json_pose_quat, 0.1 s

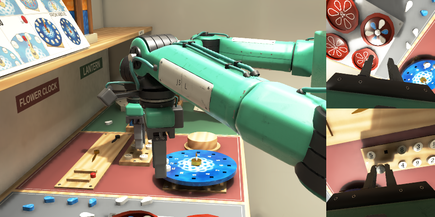R 625 10 53, 0 0 -100, 0 -100 0, 21. L 508 351 136, 0 0 -100, 27 -96 0, 36. Base. Camera 381 1021 435, 17 -95 -26, -99 -16 -3
{"right": {"position": [0.625, 0.010, 0.053], "rotation": [0.001, 1.000, 0.001, 0.000], "gripper": 0.021}, "left": {"position": [0.508, 0.351, 0.136], "rotation": [0.001, -0.990, -0.139, 0.001], "gripper": 0.036}, "base": [0.000, 0.000, 0.000]}

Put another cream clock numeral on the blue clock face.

{"right": {"position": [0.586, 0.035, 0.060], "rotation": [0.001, 1.000, 0.001, -0.001], "gripper": 0.000}, "left": {"position": [0.508, 0.352, 0.137]}}
